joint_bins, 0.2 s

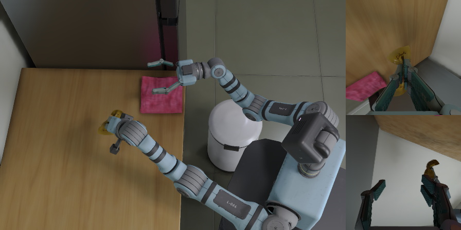R joints 45 8 95 57 -55 -45, 619 -113 1080, 78 62 8, -58 76 -29, 85. L joints 88 -6 44 10 -92 -71, 669 102 1064, 62 -25 -75, 79 24 57, 2. Torso joints 213. Camera 109 625 2555, 23 -39 -89, -89 -45 -4

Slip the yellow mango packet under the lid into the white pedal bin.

128 128 128 128 128 128 181 123 121 141 153 139 172 1 128
